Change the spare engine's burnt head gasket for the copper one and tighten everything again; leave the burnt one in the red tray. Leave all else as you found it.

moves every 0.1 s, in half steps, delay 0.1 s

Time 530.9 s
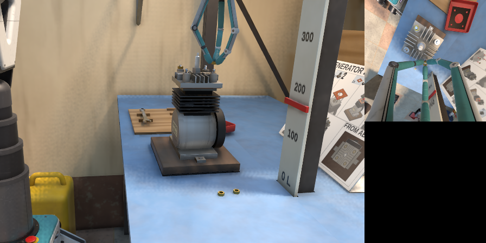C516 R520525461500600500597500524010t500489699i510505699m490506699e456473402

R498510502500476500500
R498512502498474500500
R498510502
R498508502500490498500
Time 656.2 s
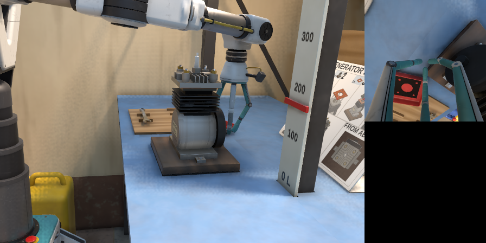C516 R537580491500600500407500463019t500484699i513508699m486508700e468495435

R490504498
hold
hold
hold
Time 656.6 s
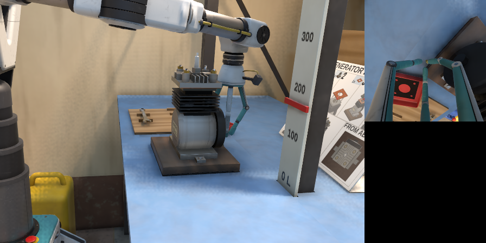C516 R535582490499600500407499463019t500484699i513508699m486508700e468495433

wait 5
Re501488506
Re502474509
Re504464511
Re504462511
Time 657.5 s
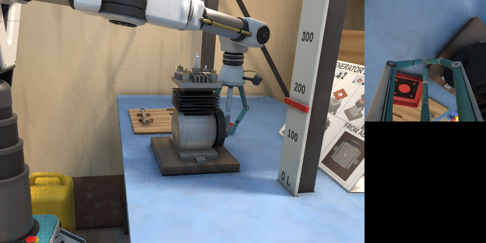C516 R535582490499600500407499463019t500484699i513508699m486508700e468493434

Re502460511
Re502460513
R498496502e503462517
Re501472514
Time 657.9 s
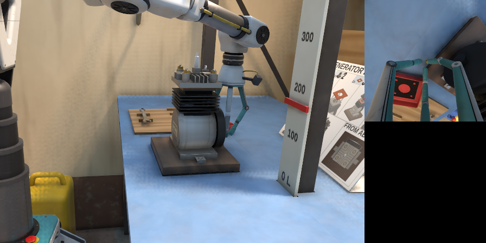C516 R535582490499600500407499463019t500484699i513508699m486508700e469486435

hold
hold
hold
hold
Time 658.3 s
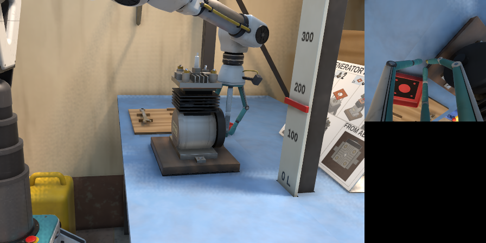C516 R535582490499600500407499463019t500484699i513508699m486508700e469482437

R498502502499502504500
R500508500496506509500
R502518502492512521500
R501524504491518527500
R497522506494516523500
